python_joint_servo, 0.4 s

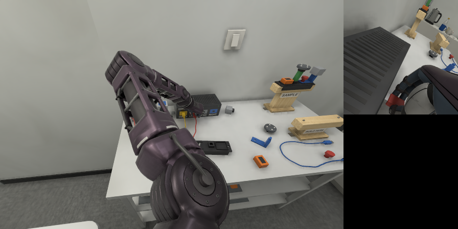R joints 111 41 115 97 31 15 -103, 91 -646 47, 5 -23 -97, -95 -31 2, 11, tips 13 25 104, 20 48 106, 5 49 105, -8 36 47, -18 35 43. Torso joints 578. Base. Head -75 41. Camera 72 -84 528, 19 -73 -66, -97 -26 0
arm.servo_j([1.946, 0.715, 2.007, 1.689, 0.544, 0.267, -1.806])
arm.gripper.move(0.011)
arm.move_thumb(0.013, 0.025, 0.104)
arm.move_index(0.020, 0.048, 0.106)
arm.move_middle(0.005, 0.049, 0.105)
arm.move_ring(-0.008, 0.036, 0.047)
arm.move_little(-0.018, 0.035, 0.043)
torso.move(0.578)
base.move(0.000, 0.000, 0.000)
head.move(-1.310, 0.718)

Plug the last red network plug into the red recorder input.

arm.servo_j([1.927, 0.715, 2.011, 1.662, 0.548, 0.287, -1.790])
arm.gripper.move(0.000)
arm.move_thumb(0.019, 0.063, 0.083)
arm.move_index(0.015, 0.028, 0.095)
arm.move_middle(0.004, 0.033, 0.095)
arm.move_ring(-0.008, 0.035, 0.047)
